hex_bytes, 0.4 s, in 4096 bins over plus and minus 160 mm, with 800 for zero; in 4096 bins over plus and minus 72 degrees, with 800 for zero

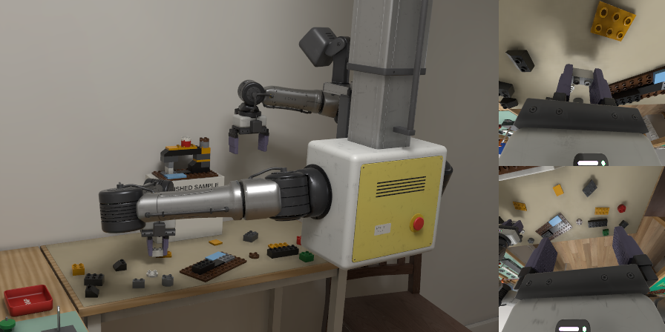R 18 424 1919, 0 100 0, 85 0 52, 94. L -230 686 1698, 0 100 0, 97 0 25, 30. Base. Camera 734, 1 24 97, 100 -5 0

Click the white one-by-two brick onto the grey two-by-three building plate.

800800800800800800000824D5B7F88017FEACAFFF800800800
